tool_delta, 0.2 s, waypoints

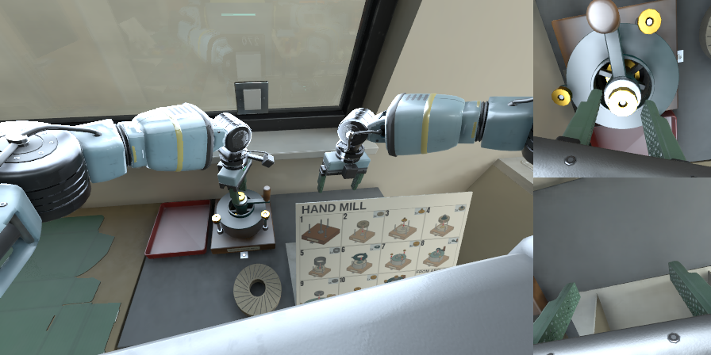R 218 474 434, 1 100 -1, 100 -1 9, 97. L -80 467 401, 0 100 0, -30 0 -95, 44. Base. Head -12 45. Camera 1435, 0 71 71, 100 0 0

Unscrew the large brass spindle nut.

R500500500 L500500510500500500500 B500500500 E500500
